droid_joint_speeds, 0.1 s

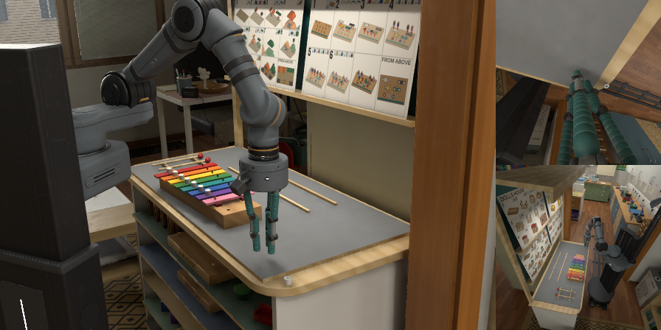R joints 17 83 47 101 -11 37 -139, 144 -423 53, -1 1 -100, 51 -86 -1, 24. Torso joints 763. Base. Camera -839 -883 586, 85 43 -31, 44 -90 -4

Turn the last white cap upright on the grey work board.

[0.61, -0.42, 0.34, -0.59, -0.09, 0.29, -0.51, 0.82, 0.000, 0.000, 0.000, 0.00]
